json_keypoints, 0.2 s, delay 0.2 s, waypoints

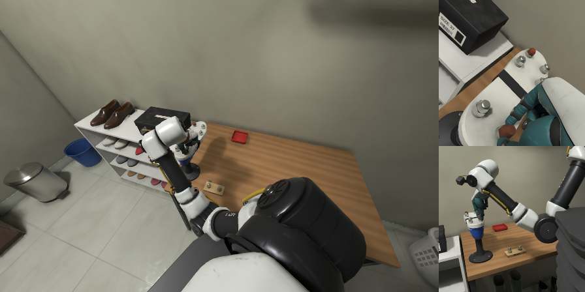R 459 -287 210, 0 0 -100, 61 -79 0, 7, tips 15 31 124, 15 61 126, 7 44 75, -10 40 66, -21 39 60. Base. Head -47 45. Camera 55 -62 687, 47 -51 -72, -73 -68 1
{"arm": {"points": [458.4, -287.4, 329.6, 450.4, -276.6, 209.6, 466.9, -297.8, 209.6], "thumb": [15.3, 30.6, 124.2], "index": [15.4, 61.1, 125.6], "middle": [6.6, 43.7, 74.5], "ring": [-10.0, 40.4, 66.0], "little": [-21.0, 38.8, 59.5]}, "base": [0.0, 0.0, 0.000], "head": [-0.819, 0.787]}

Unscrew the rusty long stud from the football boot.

{"arm": {"points": [459.9, -286.8, 328.9, 450.0, -284.0, 209.0, 469.3, -289.2, 208.9], "thumb": [16.8, 45.0, 119.4], "index": [18.5, 45.8, 119.6], "middle": [6.6, 43.7, 71.5], "ring": [-10.0, 40.4, 63.0], "little": [-21.0, 38.8, 57.5]}, "base": [0.1, -0.1, 0.001], "head": [-0.817, 0.787]}
